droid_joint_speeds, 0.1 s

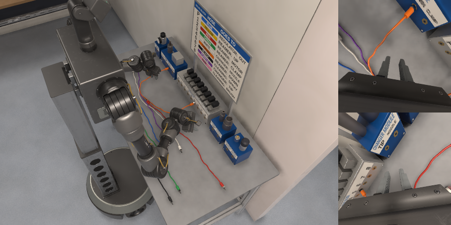R joints 6 26 -44 109 18 -74 74, 479 -219 89, 55 -7 -83, -58 -75 -32, 26. L joints 1 14 -24 111 17 -98 41, 427 244 90, 21 10 -97, 53 -85 3, 26. Torso joints 936. Base. Camera -51 -906 1437, 26 51 -82, 89 -45 0

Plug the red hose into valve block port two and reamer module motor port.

[-0.27, 0.21, 0.36, 0.00, 0.21, 0.11, 0.26, 0.77, 0.04, 0.24, -0.63, 0.14, 0.13, -0.08, 1.10, 0.77, 0.000, 0.000, 0.000, 0.00]
